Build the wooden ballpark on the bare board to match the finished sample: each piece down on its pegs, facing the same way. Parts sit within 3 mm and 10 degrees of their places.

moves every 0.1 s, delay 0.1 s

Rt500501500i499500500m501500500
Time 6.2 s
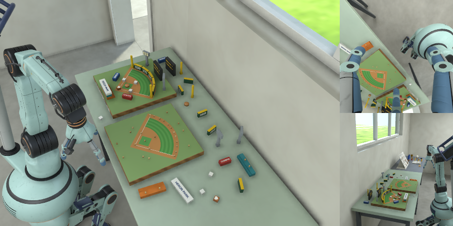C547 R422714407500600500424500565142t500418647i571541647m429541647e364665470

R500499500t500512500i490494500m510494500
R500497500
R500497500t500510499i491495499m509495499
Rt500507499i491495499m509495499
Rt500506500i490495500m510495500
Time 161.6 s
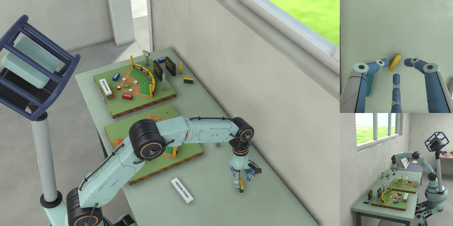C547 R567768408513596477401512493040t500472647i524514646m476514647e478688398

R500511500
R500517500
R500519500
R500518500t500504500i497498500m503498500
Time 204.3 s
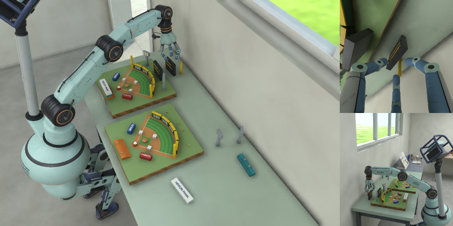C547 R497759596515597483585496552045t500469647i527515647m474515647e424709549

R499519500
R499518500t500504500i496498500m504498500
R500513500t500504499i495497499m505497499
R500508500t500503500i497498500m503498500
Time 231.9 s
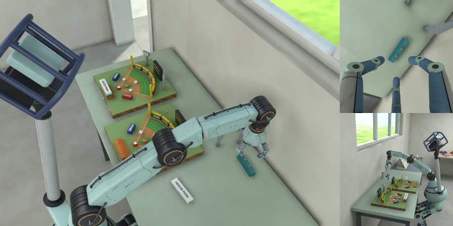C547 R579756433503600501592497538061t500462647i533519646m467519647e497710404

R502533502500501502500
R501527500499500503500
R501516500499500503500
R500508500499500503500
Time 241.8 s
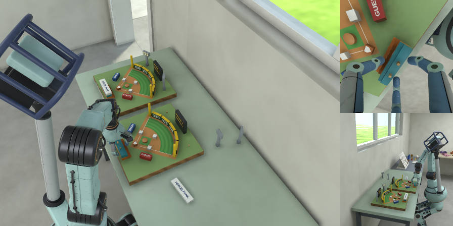C547 R438768450505600501410505457059t500462647i532519647m468518646e436663373

R501489500500501500500t500498500i502501500m497501500
R504478498500504500500
R508471496501509501500
R515476490501518501500
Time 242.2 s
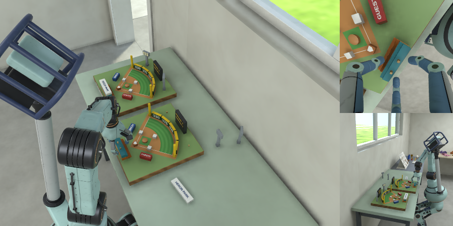C547 R440760449504600502407504463063t500461647i534519647m466519646e435663368

R523485485500528501500
R530492481500536501500
R533497480501540501500
R535500478501542501500
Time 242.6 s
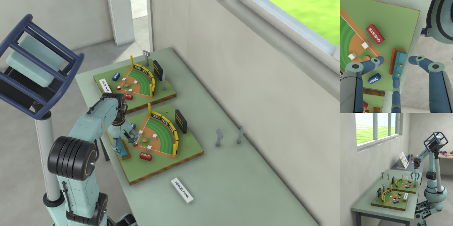C547 R452755441502600501401502512063t500461647i534520647m466519646e429663362

R534501478500541501500
R535500478499541500500
R534500479499541500500
R534500478500542500500
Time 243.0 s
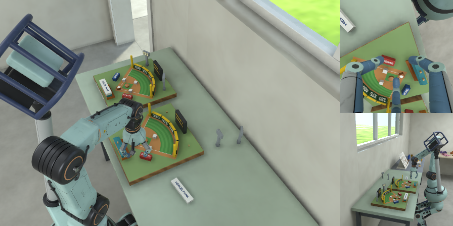C547 R467755432501600501427500568063t500461647i534520647m465519646e421662364

R534501478500542500500
R535500478499542500500
R535500479499541500500
R535500478499541500500
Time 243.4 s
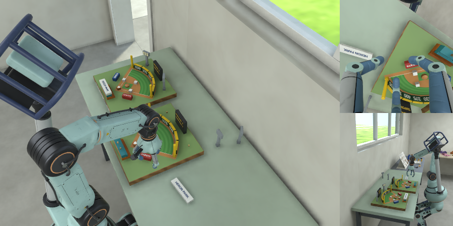C547 R480755424500600500473500596063t500461647i534520647m465519646e419662371

R535501478499542500500
R534501478499542500500
R534500478499542500500
R534500478499541500500
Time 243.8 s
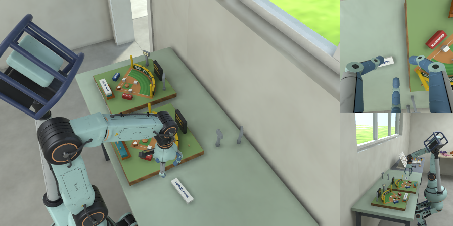C547 R496756413499600500542501591063t500461647i534520647m465519646e423662380

R532503480498538500500
R526509484498531500500
R519516487499524500500
R511524493500514499500
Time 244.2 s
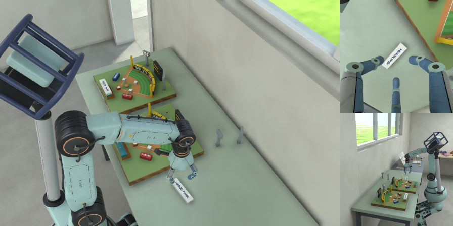C547 R507758406498600499577503564063t500461647i534520647m465519646e432663385

R505530497
R501530499499501499500
R500526500
R499517500500500500500
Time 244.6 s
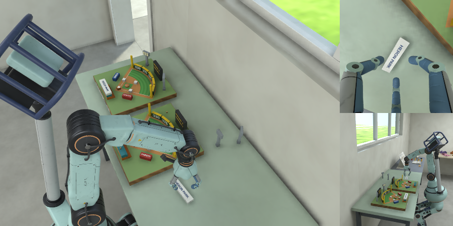C547 R509772405498600498582502557063t500461647i534520647m465519646e438664387

R499508500
hold
R500501500
hold
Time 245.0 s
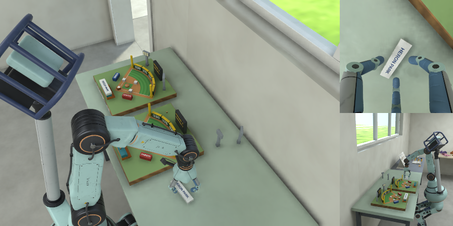C547 R509774405498600499582502557063t500461647i534520647m465519646e439665387

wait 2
R500502500
R501505500
R501511500
R500514500t500504500i497498500m504498500
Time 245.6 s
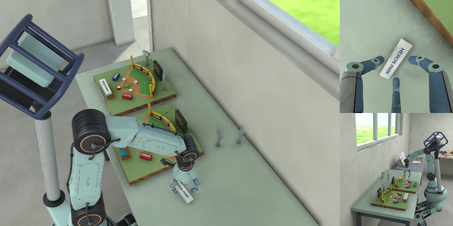C547 R509775405498600499582502557063t500461647i534520647m465519646e441665388

R500512500t500504499i496498499
R500507500t500503500i497499500m503499500
R500503500t500504499i496498499m503499499
Rt500500501i500500501m501500500
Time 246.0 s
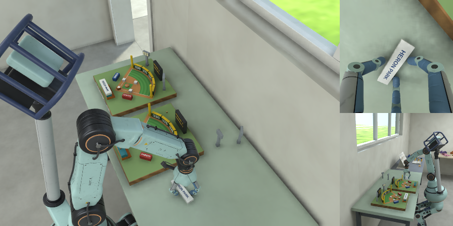C547 R509780405498600499582502557055t500465646i530518646m469518646e443666388

Rt500499500
Rt500505501i497498501m503498501
Rt500506500i496497500
Rt500506500i495497500m504498500
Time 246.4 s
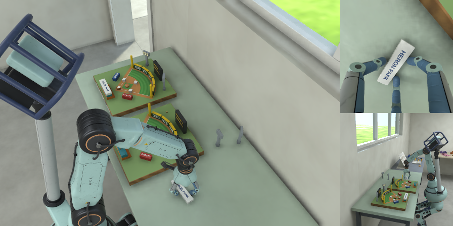C547 R509780405498600499582502557048t500469647i528516647m472516647e443666388

Rt500506500i495497500m504497500
Rt500506500i495497500m504497500
Rt500500499i500499500m504497500
Rm505497500
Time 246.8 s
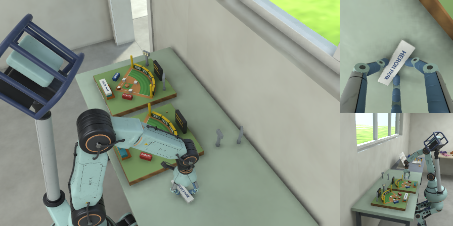C547 R509780405498600499582502557042t500471647i525515647m476515647e443666388

Rt500500499m505496499
Rt500507498i495497498m502498498
Rt500511497i490494496m505496497
Rt500511497i489493496m506496497
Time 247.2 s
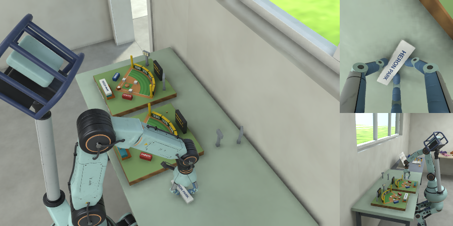C547 R509780405498600499582502557036t500472647i521514646m479514646e443666388

Ri493493497m506494497
Ri495494498m506494497
Rm504494498
hold
hold
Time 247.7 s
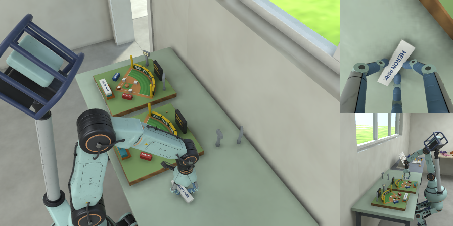C547 R509780405498600499582502557033t500472647i518514645m481514645e443666388

R500496500
R500490501
R499477501
R496465503
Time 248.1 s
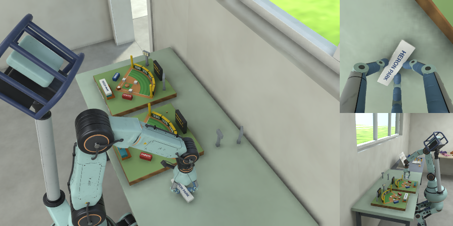C547 R509775405498600499582502557033t500472647i518514645m481514645e440665387

R488458509500501500500
R477459516500502501500
R465470524500502501500
R456483531500503501500
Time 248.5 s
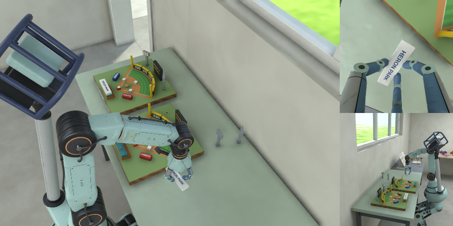C547 R497758413498600499584502555033t500472647i518514645m481514645e427662382

R451493534500504501500
R449498536500504501500
R448500537500503501500
R448501537501503501500
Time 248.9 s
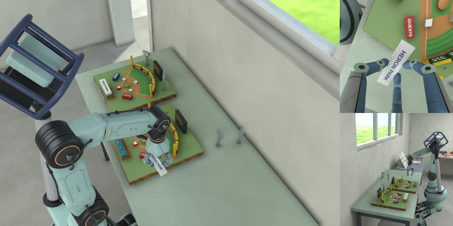C547 R475756429498600498586503550033t500472647i518514645m481514645e422662372

R447501537501504501500
R448501536500504502500
R449501536500503502500
R452501534501503501500
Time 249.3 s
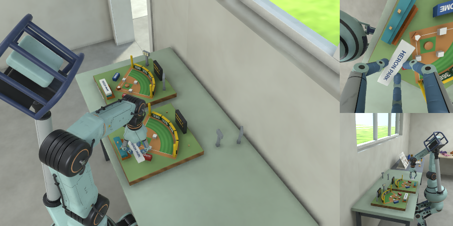C547 R453757444498600497589503546033t500472647i518514645m481514645e429662368

R460501528501503501500
R470501521
R482501513
R492502506
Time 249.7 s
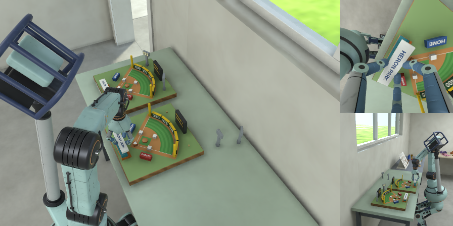C547 R443757451497600498590503544033t500472647i518514645m481514645e434663372

R498504502
R500507500
R500509500500501501500
R500507500
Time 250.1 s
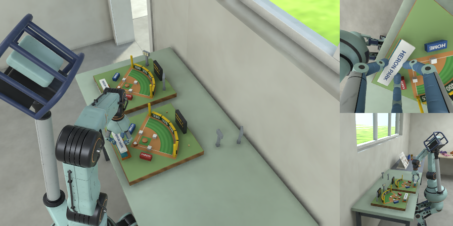C547 R442759452496600498590504543033t500472647i518514645m481514645e435663374

R500504500
R500502500
R500501500
hold
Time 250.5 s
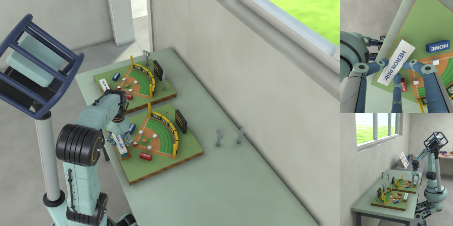C547 R442760452496600498590504543033t500472647i518514645m481514645e435663374

hold
R500501500500499500500
R500502500
R500503500
R500503500501500501500
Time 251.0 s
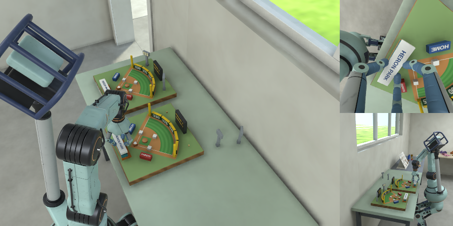C547 R442762452496600498590504544033t500472647i518514645m481514645e435663375

R500502500
R500502500
R500503501i497493498m504495498
R500503501
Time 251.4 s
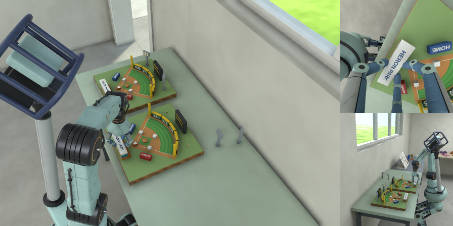C547 R442763452495600499590505544033t500472647i518514645m482514645e435663375

R500503500i496495498
R500504500
R500505500
R500504500
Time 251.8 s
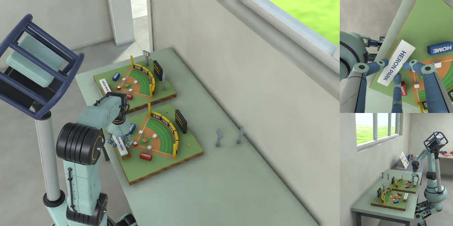C547 R442764452495600499590505544032t500472647i517514645m482514645e435663376

hold
Ri498494498m502494498
hold
hold
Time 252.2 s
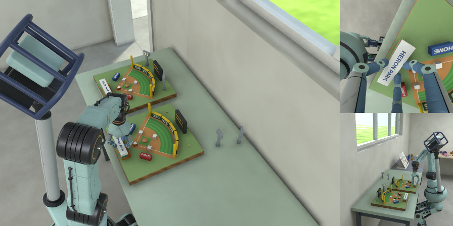C547 R442764452495600499590505544032t500472647i517514645m482514645e435663376

Rt500505498i499497499m501497499
R500499500t500501500i500500501m500500501
Rt500498500i502501500m498501500
Rt500496500i504502500m496502500
Rt500490499i512505500m489505500
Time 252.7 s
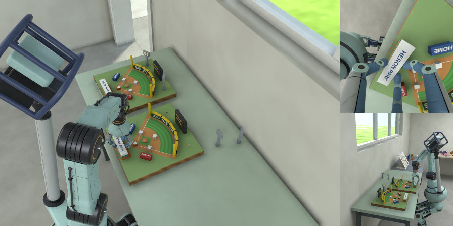C547 R442764452495600499590505544037t500470647i519515645m481515645e435663376

Rt500490499i513505501m487505501
Rt500494500i511503501
Rt500499500i506501501m494501501
hold
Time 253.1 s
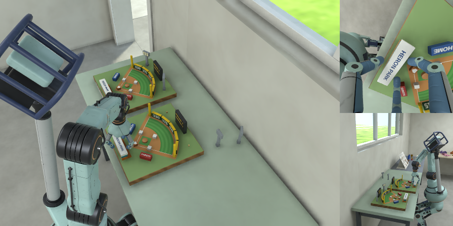C547 R442764452495600499590505544060t500461647i532519646m468520646e435663376

hold
R503496501i501500500
R506490502500499500500t500506500i495497500m504497500
R514477504500496500500t500501500i499499500m501499500
R523467506501492499500t500504499i494496499m506496499
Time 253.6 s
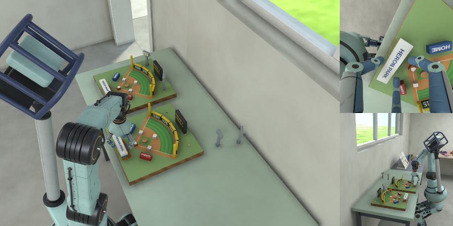C547 R445759453495600499589505546055t500465646i530518646m469518646e434663375

R537466507502484499500t500505500i496497500m504498500
R549472507503476498500t500504500
R558483507503470497500t500504501i497498501m503498501
R561493506504466497500t500504500i497498500m503498500
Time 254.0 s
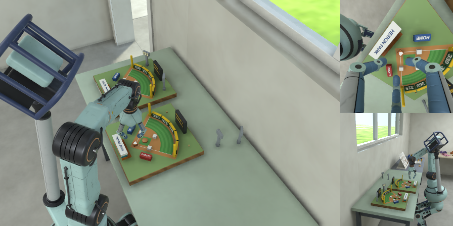C547 R461748455497600502573501568047t500468646i527515646m473516646e433663378

R561499505504464496500t500503499i496498499m504498499
R560501504504464495500t500501500i499500500m501500500
R559501504503464495500t500503499i496498499m504498499
R559501504503464494500t500506498i492495497m507495497
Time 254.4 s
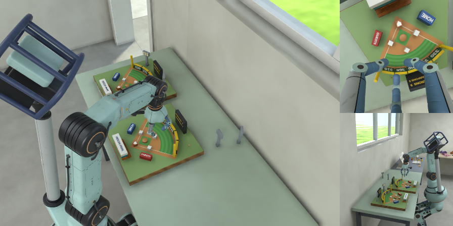C547 R487747458499600507529494595040t500472646i524514646m476514646e438665388

R559502504503464494500t500501500i498499500m501499500
R560501504503464493500t500498501i503502501m497502501
R560501505503465493500i505503502m496503502
R562502505503465492500
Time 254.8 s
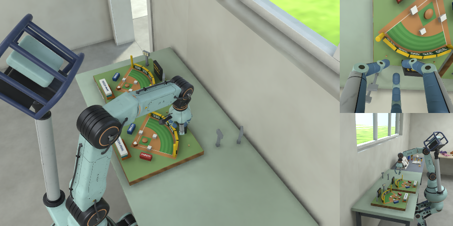C547 R513746459502599511476489596036t500473646i522513646m478513646e449669397

R564502506502464491500
R565502507502464491500
R564502507502465490500
R565502507502465490500
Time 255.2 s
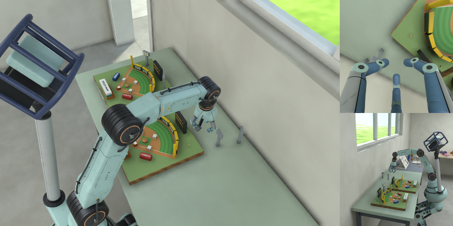C547 R544746463507598518424493565039t500473646i523514647m476514646e466680405

R563501506501466489500
R560502506501468489500
R548502506501474491500
R537502505501481493500
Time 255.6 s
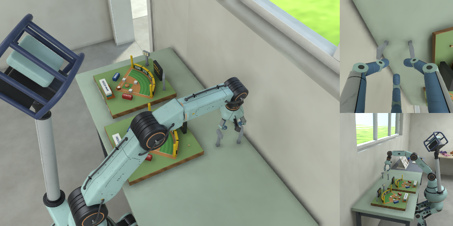C547 R566746465510597522404504528039t500473646i523514647m476514646e485698411

R522501503501489495500
R509502501500495497500
R502504501
R501507501500500500500
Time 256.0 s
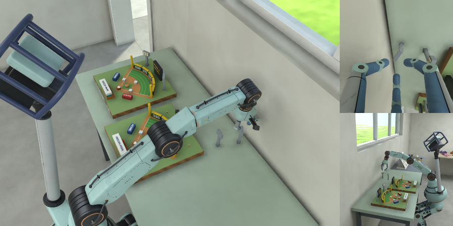C547 R574747466512596524401509514039t500473646i523514647m476514646e491706412

R501509501499500502500
R500508501
R500505501
R499501500500500501500
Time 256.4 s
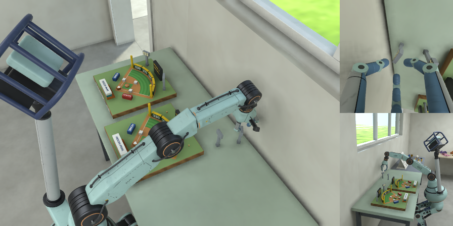C547 R574750466511597523401508514039t500473646i523514647m476514646e492708413

hold
hold
hold
R500502499
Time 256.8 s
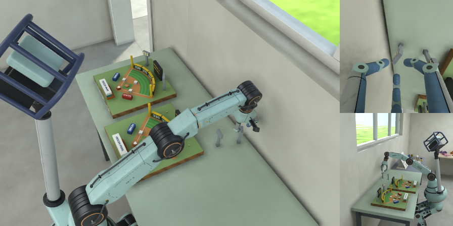C547 R574750466510597523401507514039t500473646i523514647m476514646e492709413

R501506499
R500511499499499500500
R500516500
R500518500
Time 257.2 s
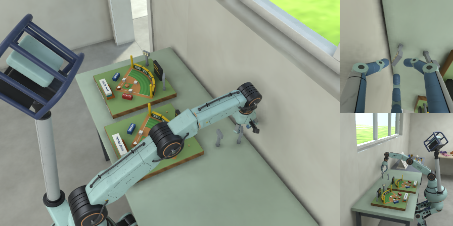C547 R574755466510597523401507513039t500473646i523514647m476514646e492708412

R500518500t500504500i497498500m503498500
R500512500t500502500i496497499m504498499
R500507500t500503500i497498500m503498500
R500503500i497498499m503498499
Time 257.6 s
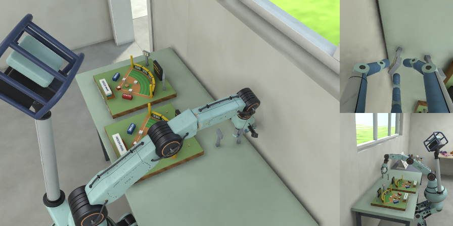C547 R574760466510597523401507513032t500475646i520512646m479512646e491706412

Rt500499500i501500500m499500500
Rt500503499i496498499m503498499
Rt500504501i497499501m502498501
hold
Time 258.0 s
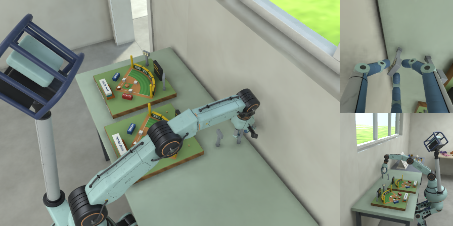C547 R574761466510597523401507513026t500479646i518510646m482510646e491706412

Rt500503501i497498501m503499501
Rt500505500i496497500m504498500
Rt500506500i495497500m505498500
Rt500506500i495497500m505497500
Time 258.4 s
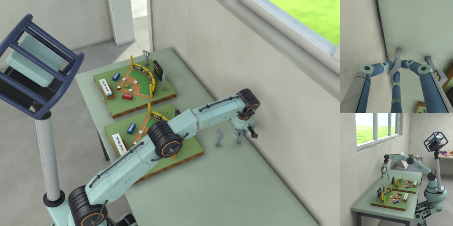C547 R574761466510597523401507513019t500483647i514508647m485509647e491706412

Rt500500499i500500499m505497500
Rm505496499
Rm505496499
Rt500504499i498498499m502498499
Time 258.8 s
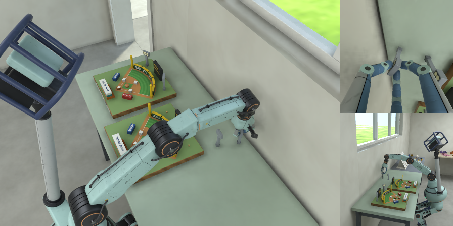C547 R574761466510597523401507513015t500482647i514509646m490507647e491706412

Rt500508497i493495497m504496497
Rt500511496i490493496m507494495
Ri492494496
Ri496495498
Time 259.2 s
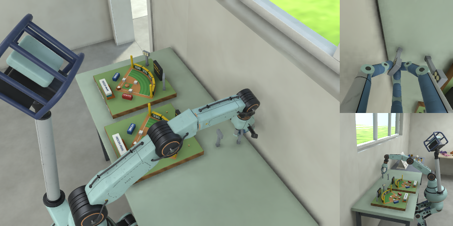C547 R574761466510597523401507513009t500484647i508507645m493507645e491706412

Rt500509496i499495498m504493496
Ri499494498m503493497
hold
Ri495495497m506494496
